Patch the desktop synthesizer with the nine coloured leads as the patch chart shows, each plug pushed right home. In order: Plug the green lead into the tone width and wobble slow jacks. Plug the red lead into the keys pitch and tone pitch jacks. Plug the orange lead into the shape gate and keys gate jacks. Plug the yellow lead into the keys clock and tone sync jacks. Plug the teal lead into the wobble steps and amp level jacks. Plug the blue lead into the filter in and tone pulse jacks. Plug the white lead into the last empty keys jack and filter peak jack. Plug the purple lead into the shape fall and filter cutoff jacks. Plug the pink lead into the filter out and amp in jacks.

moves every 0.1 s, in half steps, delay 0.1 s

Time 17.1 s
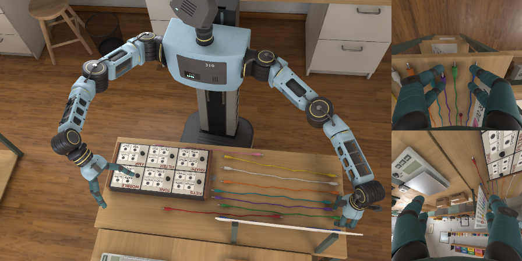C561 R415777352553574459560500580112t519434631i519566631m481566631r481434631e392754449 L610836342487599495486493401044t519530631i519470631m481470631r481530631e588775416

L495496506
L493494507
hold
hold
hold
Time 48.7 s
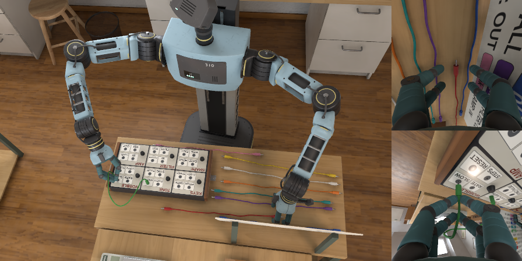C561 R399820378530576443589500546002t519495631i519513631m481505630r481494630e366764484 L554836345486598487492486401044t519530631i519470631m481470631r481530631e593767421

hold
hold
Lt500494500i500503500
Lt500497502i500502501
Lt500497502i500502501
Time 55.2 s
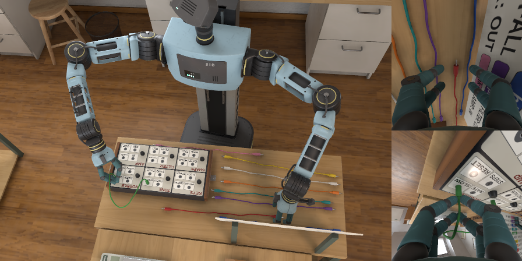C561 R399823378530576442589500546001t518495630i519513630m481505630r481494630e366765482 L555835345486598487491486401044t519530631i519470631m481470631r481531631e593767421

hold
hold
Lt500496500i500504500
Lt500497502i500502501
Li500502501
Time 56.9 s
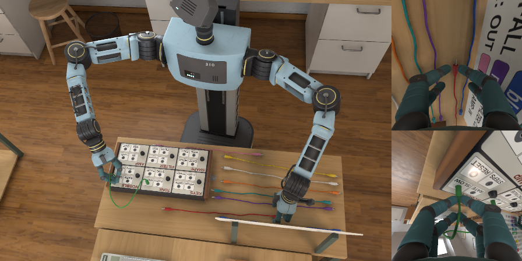C561 R399823378530576442589500546001t518495630i519513630m481505630r481494630e366765482 L554835345486598487491486401010t519509630i519482631m481470631r481531631e593767421

L501518499500506500500t500498501i500505500
L501530499501508499500t500498501i500505500r500495500
L500534500i500505500m500505500r500495500
L499530501500504500500i500505500m500505500r500495500
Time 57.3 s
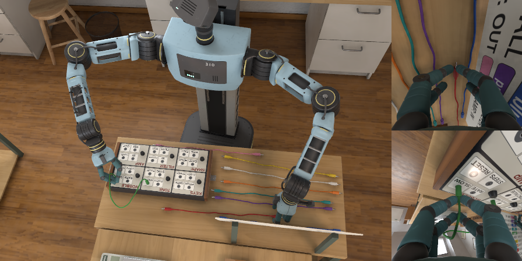C561 R399823378530576442589500546001t518495630i519513630m481505630r481494630e366765482 L555839345486598488488486402001t519505631i519488631m481474631r481525631e592768420

L499524501t500499500i500505500m500505500r500495500
L499516501i500505500m500505500r500495500
Li500506500m500505500r500495500
L499504501m500504500r500495500
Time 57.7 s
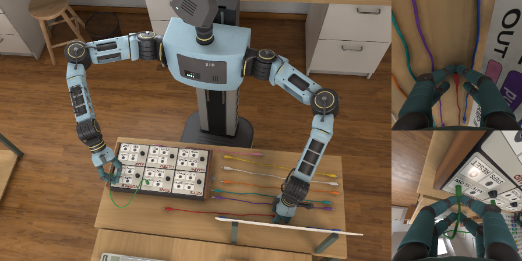C561 R399823378530576442589500546001t518495630i519513630m481505630r481494630e366765482 L555842345486598488487486402000t519505631i519493631m481480631r481520631e592769420

Li500501500m500505500r500495500
Li500499500m500504500r500495500
Lm500504500r500495500
Lm500504500r500495500
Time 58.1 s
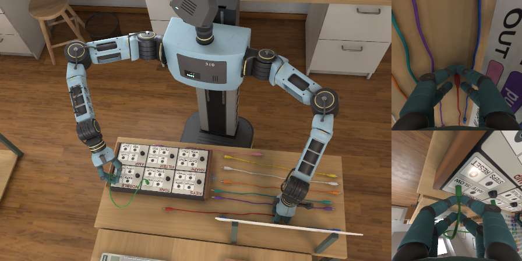C561 R399823378530576442589500546001t518495630i519513630m481505630r481494630e366765482 L555842345486598488487486402000t519505631i519495631m481485631r481515631e592769420

Lm500504500r500495500
Lm500504500r500495500
Lm500504500r500501500
Lt500498499i500502499m500502499r500498499
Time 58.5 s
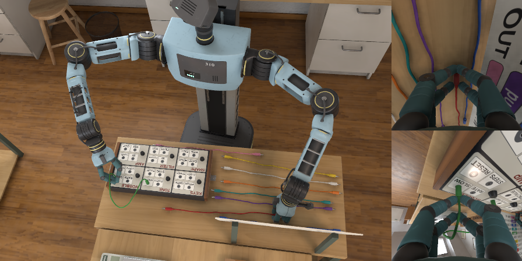C561 R399823378530576442589500546001t518495630i519513630m481505630r481494630e366765482 L555842345486598488487486402000t519504631i519495631m481488631r481511632e592769420

Lt500495498i500507497m500506497r500492497
Lt500494497i500508496m500506497r500489496
Lr500491496
Lm500507497
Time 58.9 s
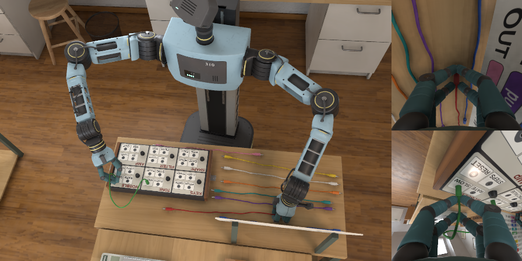C561 R399823378530576442589500546001t518495630i519513630m481505630r481494630e366765482 L555842345486598488487486402000t519504631i519495631m481490630r481509631e592769420

Lt500493497i500510496m500508497r500492496
Li500511495m500509496r500490496
Ri500486495 L500498500t500492496i500512494m500511495r500489495
R500506503t501501498i500492497m500497497r500503497 L501484501t500491496i500513494r500488495
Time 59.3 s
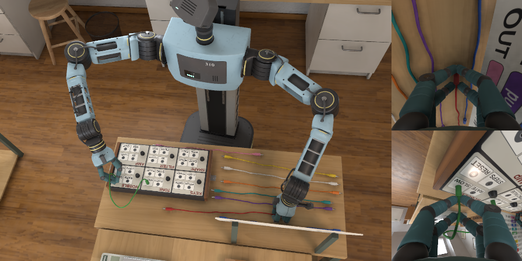C561 R399823378530576442589500546001t518495630i519513630m481505630r481494630e366765482 L555842345486598488487486402000t519504631i519495631m481490630r481509630e592769420

R499494504499500499500t501487501i500506500m500512501r500488501 L503464506
R493476510t501477501i500517501m500524501r500477501 L492438512500500503500
R487452520t500476501i500519501m500524502r500477502 L478420518502500507500
R483422533m500517500r500484500 L453408528503502511500
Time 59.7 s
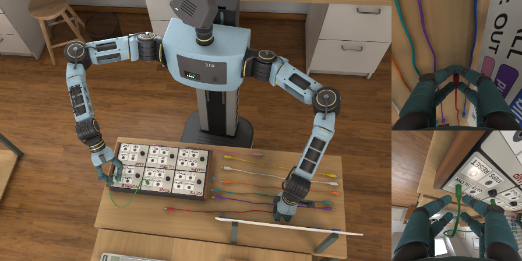C561 R398822378531576442589500546026t519479632i519521631m481519631r481480631e366766483 L555836346485598488487486402000t519504631i519494631m481490630r481508630e593768421

R482404543t500494500 L429402533506502517500i500514493e494470500
R481386542 L411398535509502519500m500511495
R483378536i500501500m500501500e499480534 L403398536510502522500
R493374526e503472514 L400398536510502522500
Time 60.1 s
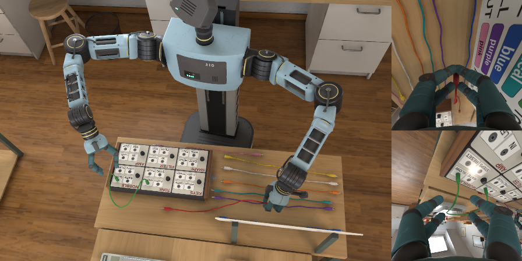C561 R395803385530575441589500546046t519469631i519531631m481531631r481469631e364764493 L541818351475596491488488401000t519503631i519494632m481490630r481508630e593763422

R509378514e507464498 L400398536510502522500
R538400505500496500500 L400398536510502522500
R569428498500492500500 L400396536508502524500
R600460491500488500500 L400396536508502524500
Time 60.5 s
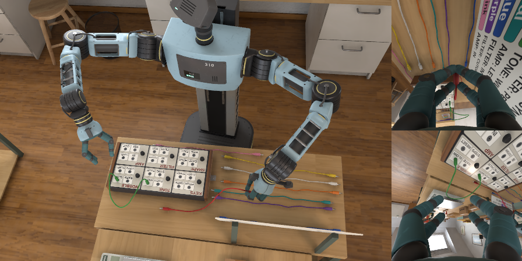C561 R398787386531575442588500547046t519469632i519531631m481531631r481469631e365760493 L527803356465594496488491401000t519503631i519494631m481490630r481508630e591759421

R621482489500484500500 L400396539510502525500
R634494489499482499500e523464448 L400398539510502525500
R638498491499482499500e527462446 L400398536510502525500
R638500491497484497500e531462442 L400396536508502524500
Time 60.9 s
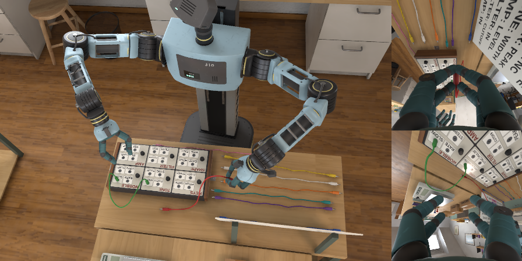C561 R417784384536575445584500554046t519469632i519531631m481531631r481469631e368755486 L510786362453588500489494401000t519503631i519494631m481490630r481508630e586754419

R635504491497484497500e535466437 L398396537508502524500
R626520490497484497500e535474437 L400396539508502524500
R613540492499486499500 L401398537508502524500
R595568494499488499500 L410394534508502521500
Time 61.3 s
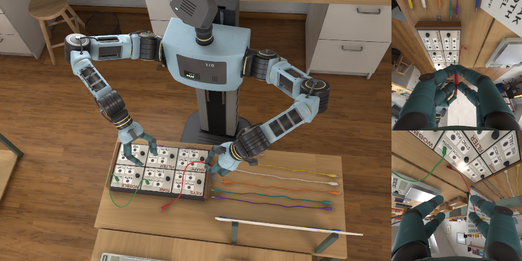C561 R439786382541575447579500561046t519469632i519531631m481531631r481469631e373748476 L493769367443582505488497401000t519503631i519494631m481490630r481508630e578749416

R579592496499490499500 L421388531507502520500
R565604497499492499500e520514451 L442380523505502515500e438456500
R554602497499492499500e520518454 L461376516
R541586499e519514461 L479380511
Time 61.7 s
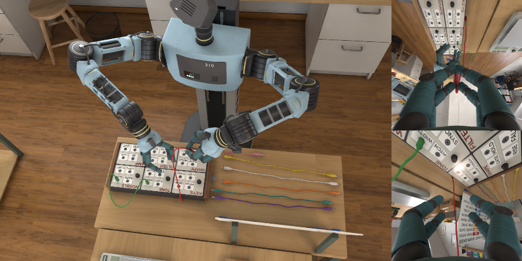C561 R453802381544575450575500566046t519469632i519531631m481531631r481469631e379749465 L480748372435575509487500401000t519503631i519494632m481490630r481508630e566740415

R531568501499496499500e517510469 L490392508500500503500
R518542501e510508480 L497412506
L499434504
R503508503 L500460503
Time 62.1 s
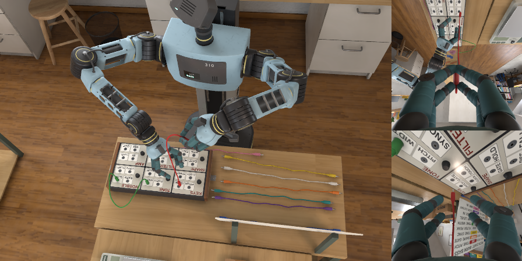C561 R457811381545574450574500567046t519469632i519531631m481531631r481469631e381751462 L479733372434575509487500401000t519502631i519494631m481490630r481508630e556734417

L500480503
L502492504
hold
hold
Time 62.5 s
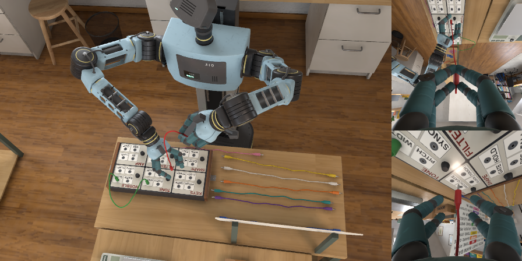C561 R457811381545574450574500567046t519469632i519531631m481531631r481469631e381751462 L479730372434575509487500401000t519503631i519494631m481490630r481508630e554733417

hold
hold
hold
L502500504
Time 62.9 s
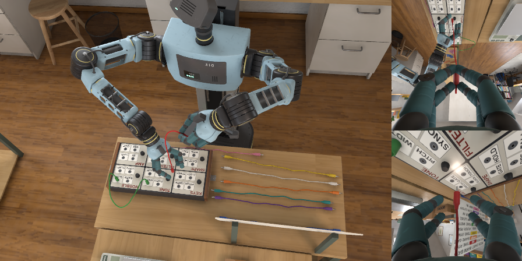C561 R457811381545574450574500567046t519469632i519531631m481531631r481469631e381751462 L479730372434575509487500401000t519503631i519494631m481490630r481508630e554733417

hold
hold
L503498503
hold
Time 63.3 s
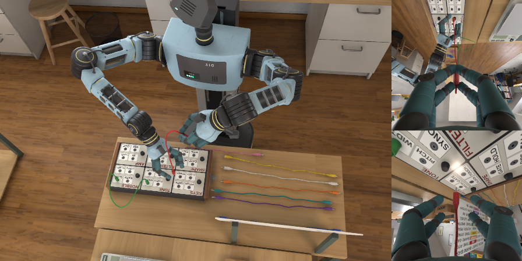C561 R457811381545574450574500567046t519469632i519531631m481531631r481469631e381751462 L479730373434575509487500401000t519503631i519494632m481490630r481508630e555733417

hold
hold
hold
hold
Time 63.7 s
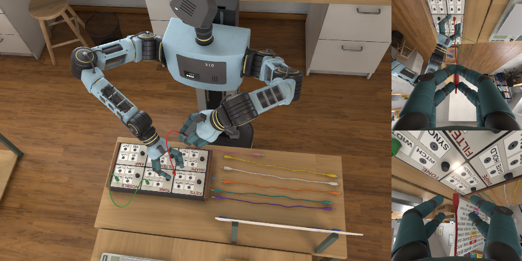C561 R457811381545574450574500567046t519469632i519531631m481531631r481469631e381751462 L479730372434575509487500401000t519502631i519494631m481490630r481508630e554733417

L502500504
hold
hold
hold
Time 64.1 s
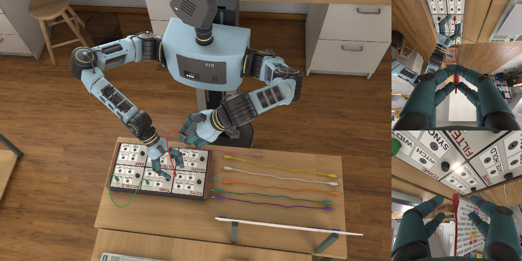C561 R457811381545574450574500567046t519469632i519531631m481531631r481469631e381751462 L479730373434575509487500401000t519502631i519494631m481490630r481508630e555733417

hold
hold
hold
hold
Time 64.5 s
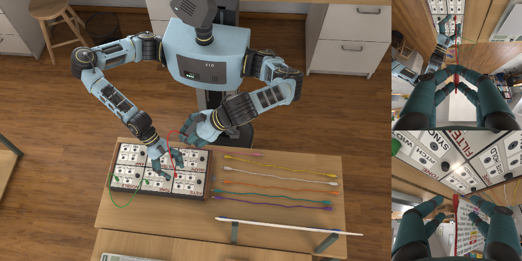C561 R457811381545574450574500567046t519469632i519531631m481531631r481469631e381751462 L479730373434575509487500401000t519503631i519494632m481490630r481508630e555733417

hold
hold
hold
hold
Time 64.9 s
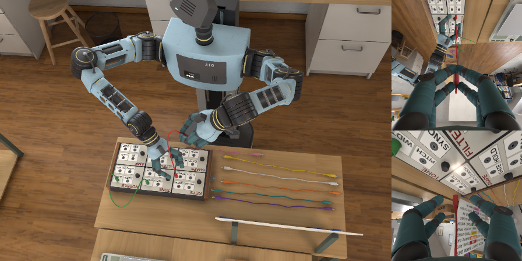C561 R457811381545574450574500567046t519469632i519531631m481531631r481469631e381751462 L479730373434575509487500401000t519503631i519493632m481490630r481508630e555733417

hold
hold
hold
hold
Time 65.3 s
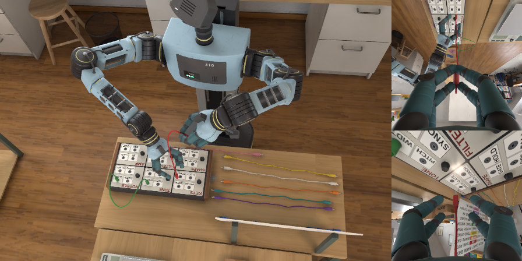C561 R457811381545574450574500567046t519469632i519531631m481531631r481469631e381751462 L479730373434575509487500401000t519502631i519494631m481490630r481508630e555733417

hold
hold
hold
hold
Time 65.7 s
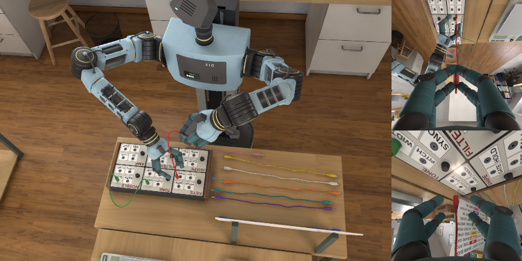C561 R457811381545574450574500567046t519469632i519531631m481531631r481469631e381751462 L479730373434575509487500401000t519502631i519494631m481490630r481508630e555733417

hold
hold
hold
hold
hold
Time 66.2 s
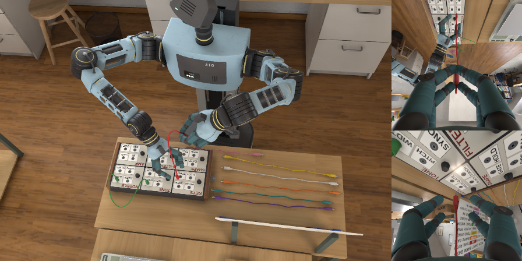C561 R457811381545574450574500567046t519469632i519531631m481531631r481469631e381751462 L479730373434575509487500401000t519503631i519494632m481490630r481508630e555733417

R512494487t500508499i500493500m500493500r500507500
R524490473t500502499i500497500m500497500r500502500
R532488464500498500500t500506499i500492499m500492499r500508499
R531488466t500505500i500495500m500495500r500505500
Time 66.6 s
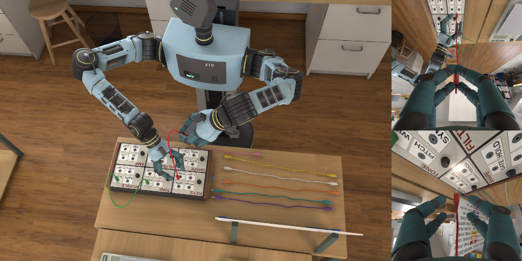C561 R459810378545574450574500567039t519473631i519528631m481527631r481472631e382751460 L479730373434575509487500401000t519502631i519494631m481490630r481508630e555733417

R522490476t500504500i500495500
Rt500504500i500496500m500496500r500504500
Rt500501500m500498500r500502500
Rt500504499i500493498m500493498r500507498
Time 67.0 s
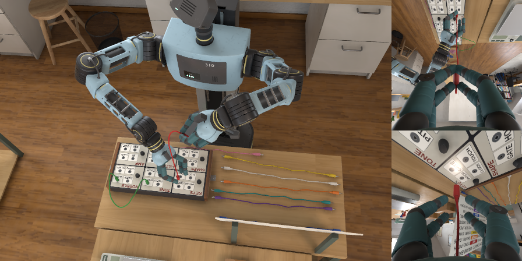C561 R462809374546574451573500568028t519478631i519522631m481522631r481478631e386751456 L479730372434575509487500401000t519502631i519494631m481490630r481508630e555733417

Rt500501500i500498500m500498500r500502500
Rt500504499i500494498m500494498r500506498
Rt500500501i500499500m500499500r500500501
R500500503t500503499i500494499m500494499r500505499
Rt500499501i500503502m500503502r500497502
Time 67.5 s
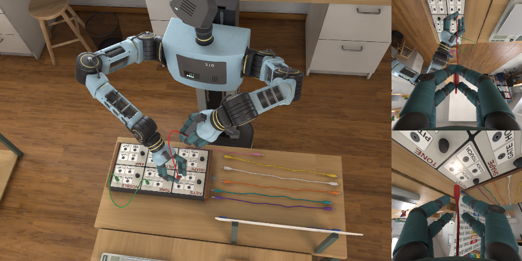C561 R462809374546574451573500568019t519481630i519516630m481516630r481483630e386751455 L479730373434575509487500401000t519502631i519494631m481490630r481508630e555733417

Ri500504501r500497501
Rt500498501
R500500503m500502500
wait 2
R504500498t500505500i500496500m500495500r500505500
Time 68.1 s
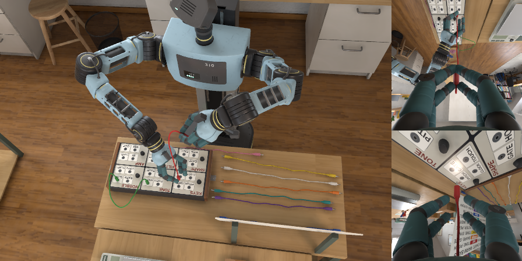C561 R462809374546574451573500568024t519480631i519520631m481520631r481480631e386751456 L479730373434575509487500401000t519503631i519494632m481490630r481508630e555733417

R510502495
Rt500505500i500496500
Rt500505500i500496500m500495500r500505500
Rt500505500i500496500m500495500r500504500
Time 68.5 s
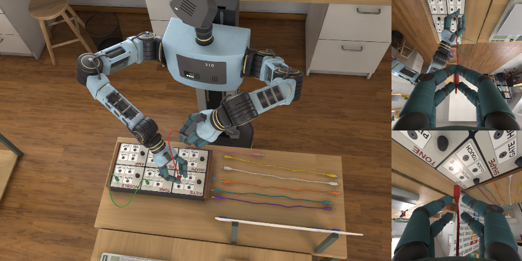C561 R463810373546574451573500568015t519485631i519516631m481515631r481485631e387751455 L479730373434575509487500401000t519502631i519494631m481490630r481508630e555733417

Rt500505500i500496500m500495500r500504500
Rt500505500i500496500m500495500r500505500
Rt500505500i500496500m500495500
Rt500505500i500496500m500495500r500505500
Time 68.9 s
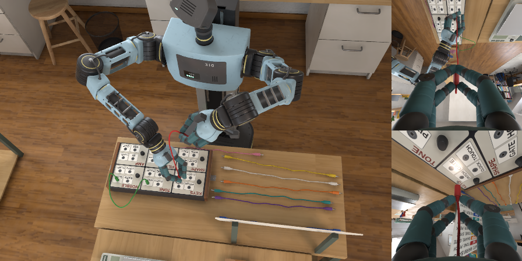C561 R463810373546574451573500568005t519492631i519512631m481509631r481490631e387751454 L479730373434575509487500401000t519503631i519494632m481490630r481508630e555733417

Rt500500499i500501500m500495500r500505500
Rt500501499i500499499m500499500r500503500
Rt500505498i500493498m500495498r500504498
Rt500508497i500488495m500490495r500509495
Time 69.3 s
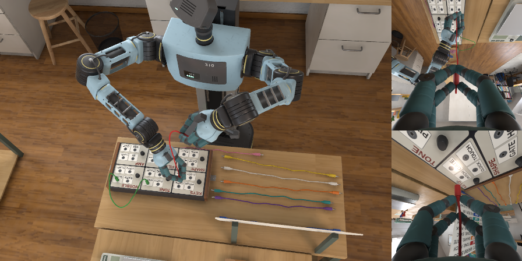C561 R463810373546574451573500568005t519492631i519513631m481507632r481493632e387751454 L479730373434575509487500401000t519503631i519494632m481490630r481508630e555733417

Rt500510496i500485494m500487493r500512494
hold
hold
hold
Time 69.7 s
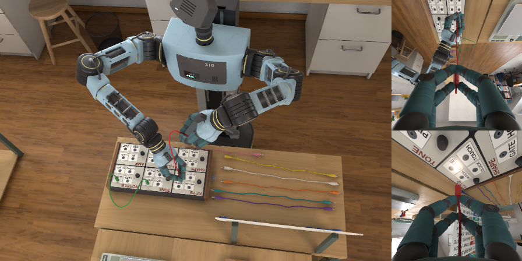C561 R463810373546574451573500568002t519494631i519512631m481505631r481494631e387751454 L479730373434575509487500401000t519502631i519494631m481490630r481508630e555733417

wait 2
R485492502 L521504500
R466482504 L544514497
R449458505501498501500e473500530 L568536491
R444430505501496501500e472496534 L577560489
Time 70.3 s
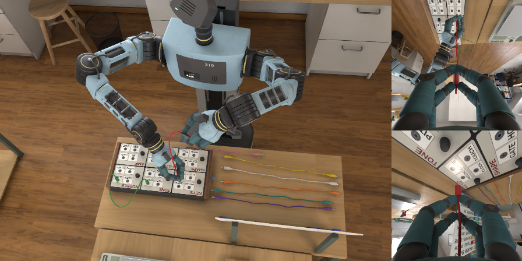C561 R460808373546574451573500568002t519494631i519512631m481505631r481494631e384752457 L483731372434575509487500401000t519503631i519494632m481490630r481508630e560734417

R445402504501494501500e478490534 L575586489
R452382502501492501500e484486529 L563604490500500500500
R462370500501492501500e497480519 L546616494
R470364500501492501500e508472510 L534620496
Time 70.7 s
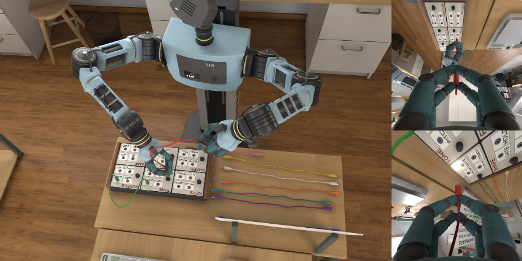C561 R451793374547575453571500570002t519494631i519512631m481505631r481494631e381749462 L494745370434574508487500401000t519503631i519493632m481490630r481508630e575743417

R479360500501492501500e516470501 L520622499
R487360499500492500500e525466493 L508624500
R496358499500490500500e536462484 L499624501
R504360498501490501500e549458479 L487624502
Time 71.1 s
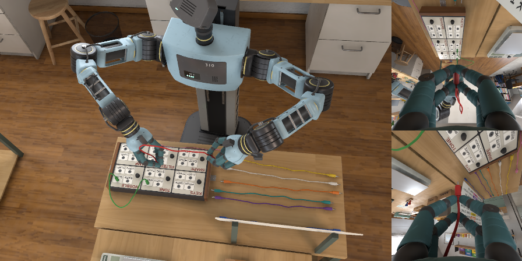C561 R448771373548575455568500573002t519494631i519512631m481505631r481494631e384744462 L497766369434574508487500401000t519503631i519493632m481490630r481508630e583752418

R511360497501492501500e560456473 L478622504
R518362495501492501500e572454468 L465620506
R528366493500492500500e586454465 L449618508
R536372493500492500500e600456461 L435612509499500501500
